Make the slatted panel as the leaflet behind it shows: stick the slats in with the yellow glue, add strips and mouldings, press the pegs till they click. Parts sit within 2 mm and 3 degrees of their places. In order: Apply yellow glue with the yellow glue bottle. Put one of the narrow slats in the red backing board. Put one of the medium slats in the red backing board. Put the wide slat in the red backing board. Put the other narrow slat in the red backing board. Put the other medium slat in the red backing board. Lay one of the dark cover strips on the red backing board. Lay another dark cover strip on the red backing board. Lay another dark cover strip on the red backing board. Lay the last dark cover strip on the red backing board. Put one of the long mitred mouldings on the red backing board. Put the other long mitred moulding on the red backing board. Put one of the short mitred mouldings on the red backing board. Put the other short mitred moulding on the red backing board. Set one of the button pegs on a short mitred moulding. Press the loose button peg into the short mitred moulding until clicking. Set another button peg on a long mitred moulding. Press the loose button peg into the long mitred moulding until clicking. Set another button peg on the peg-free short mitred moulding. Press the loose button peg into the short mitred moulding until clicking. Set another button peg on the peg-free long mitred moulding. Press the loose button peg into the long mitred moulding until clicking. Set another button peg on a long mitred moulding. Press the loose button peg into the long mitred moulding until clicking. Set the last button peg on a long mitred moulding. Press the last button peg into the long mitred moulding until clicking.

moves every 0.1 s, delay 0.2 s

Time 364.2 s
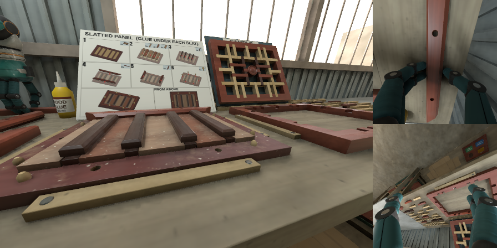C517 R609473271524594524405517527126t500425646i512574647m488574647e634442198 L366520357501600498471502596031t500524646i512477647m488476647e377454284 E514517

Lt500495498i500505498m500503499
Lt500487495i500512496m500509497
Lt500479491i500517494m500515494
Lt500478491i500517494m500516494
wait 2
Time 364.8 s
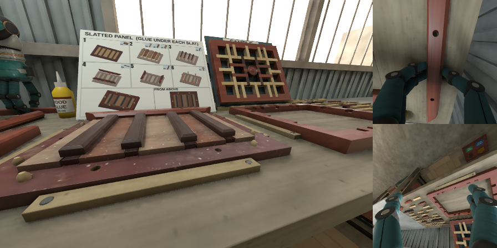C517 R609473271524594524405517527126t500425646i512574647m488574647e634442198 L366520357501600498471502596026t500522645i512478646m488478646e377454284 E514517

L498487498
L493476493
L480474478500502500500
L471480461500503500500
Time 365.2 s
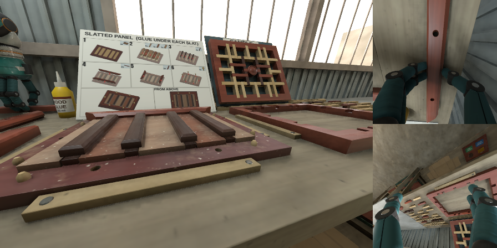C517 R609473271524594524405517527126t500425646i512574647m488574647e634442198 L365515356501600498471502596026t500522645i512478646m488478646e376452283 E514517

L479486446500504500500
L496490438500504500500e488470438
L511492436500505500500e493473435
L522494438500505499500e499477437
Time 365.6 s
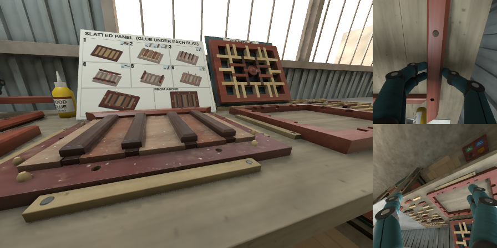C517 R609473271524594524405517527126t500425646i512574647m488574647e634442198 L357508335500600498476502597026t500522645i512478646m488478646e371441263 E514517

L535495447500505500500e504480446
L548495458500506500500e507485457
L558495470499506499500e506490472
L563495481499506499500e504495487
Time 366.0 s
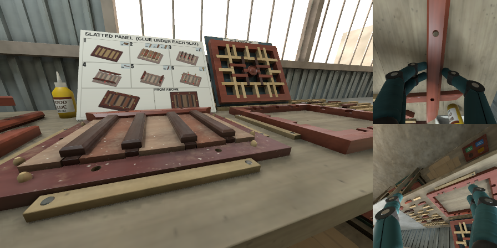C517 R609473271524594524405517527126t500425646i512574647m488574647e634443198 L371506312499600499484501599026t500522645i512478646m488478646e372432239 E514517

L566495491500506499500e500499501
L568496496500507500500e498502514
L568496500499507500500e496505527
L568497502499506499500e495509539
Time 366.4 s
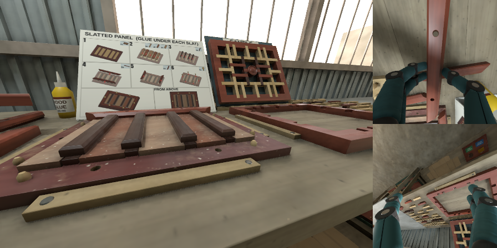C517 R609473271524594524405517527126t500425646i512574647m488574647e634442198 L398504306499600499493501600026t500522645i512478646m488478646e372431237 E514517

L568496503500506499500e496514549
L568496502500507499500e499520560
L568497502500507499500
L567497503500506499500
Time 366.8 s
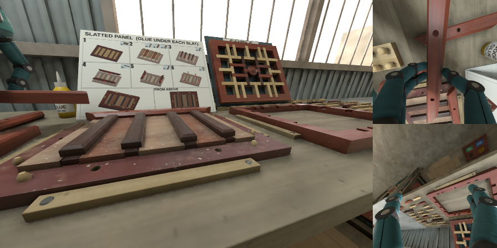C517 R609473271524594524405517527126t500425646i512574647m488574647e634442199 L428503306499600499503501600026t500522645i512478646m488478646e371437258 E514517

L567497502500506499500
L568496501500506499500e544534582
L568497501500505499500e557526574
L568498499500505500500e565519564
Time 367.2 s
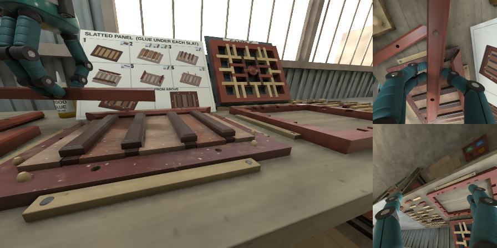C517 R609473271524594524405517527126t500425646i512574647m488574647e634442198 L456501306500600499513501599026t500522645i512478646m488478646e383452293 E514517

L568500497500505499500e570515552
L568502495500505499500e571511541
L567504492500505499500e570503530
L564506490500505499500e567493519
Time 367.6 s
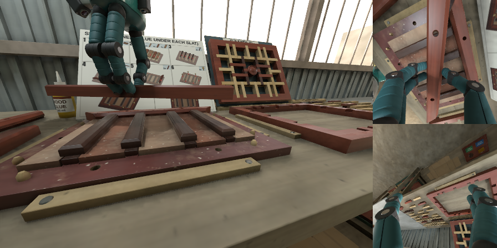C517 R609472271524594524405517527126t500425646i512574647m488574647e634442199 L485501305499600499520501598026t500522645i512478646m488478646e413458316 E514517

L551506490e551494511
L535506490500502499500e537498505
L517505494
hold
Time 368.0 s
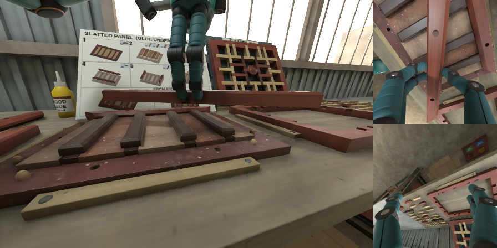C517 R609473271524594524405517527126t500425646i512574647m488574647e634442199 L507504301499600499525501597026t500522645i512478646m488478646e436457322 E514517

hold
L500499500
hold
hold
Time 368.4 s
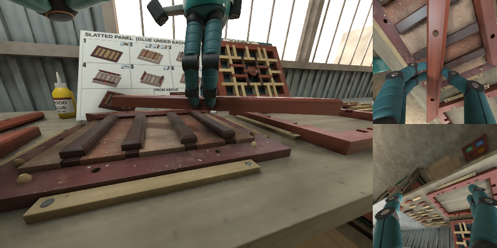C517 R609473271524594524405517527126t500425646i512574647m488574647e634442198 L509505300500600499525501597026t500522645i512478646m488478646e438458322 E514517

B500500501
B499497507
B496490519
B493483534
B491477547
B490472557
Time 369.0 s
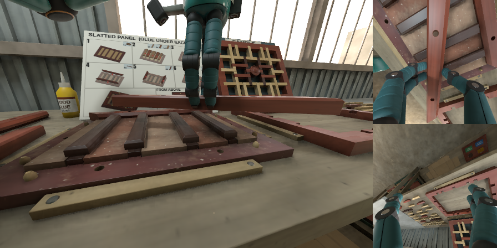C517 R609473271524594524405517527126t500425646i512574647m488574647e635442199 L509505300500600499525501597026t500522645i512478646m488478646e437458320 E514517

B489468565
B489465570
B488465571
B488466570
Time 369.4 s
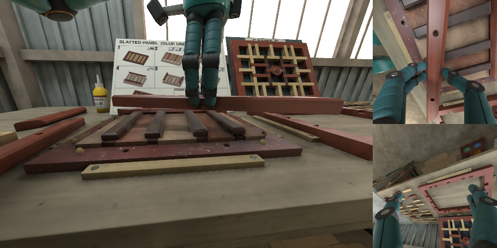C517 R609473271524594524405517527126t500425646i512574647m488574647e636442201 L509505300500600499525501597026t500522645i512478646m488478646e436458319 E514517

B489468566
B490471559
B491476549
B493482536
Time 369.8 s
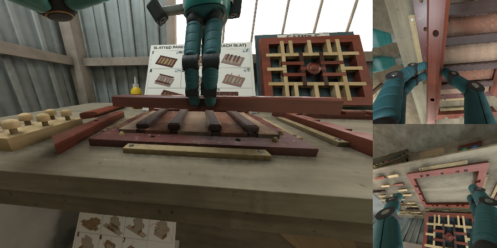C517 R609473271524594524405517527126t500425646i512574647m488574647e635443200 L509505300500600499525501597026t500522645i512478646m488478646e436458320 E514517

B496489523
B499495510
hold
hold
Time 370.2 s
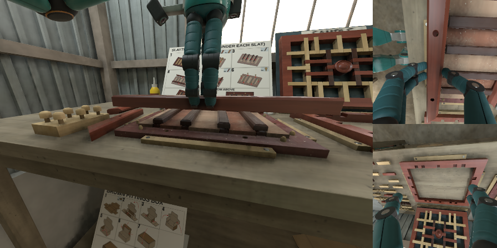C517 R609473271524594524405517527126t500425646i512574647m488574647e634443199 L509505300500600499525501597026t500522645i512478646m488478646e437458322 E514517

hold
hold
hold
hold
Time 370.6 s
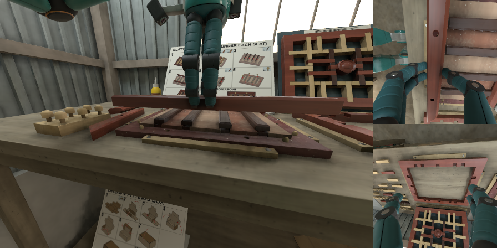C517 R609473271524594524405517527126t500425646i512574647m488574647e634442198 L509505300500600499525501597026t500522645i512478646m488478646e438458322 E514517

L500506500
L500512499
L500512499
L500508500
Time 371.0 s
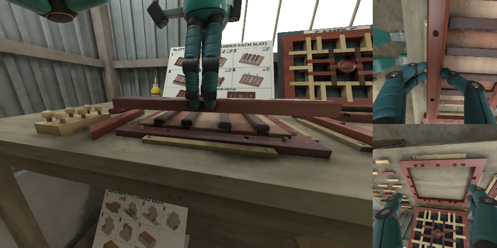C517 R609473271524594524405517527126t500425646i512574647m488574647e634443198 L509507300500600499525501597026t500522645i512478646m488478646e437459322 E514517

L500505500
L500503500
L500501500
hold
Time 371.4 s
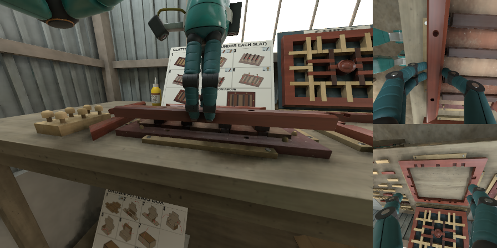C517 R609473271524594524405517527126t500425646i512574647m488574647e634443198 L509510300500600499525501597026t500522645i512478646m488478646e437461323 E514517

hold
L501506503500500501500
L502512505
L501513505
L500509503
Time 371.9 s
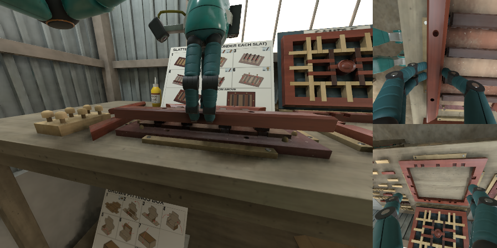C517 R609473271524594524405517527126t500425646i512574647m488574647e634443198 L509512301499600499525501597026t500522645i512478646m488478646e438463323 E514517

L500506501
hold
L500501500
hold
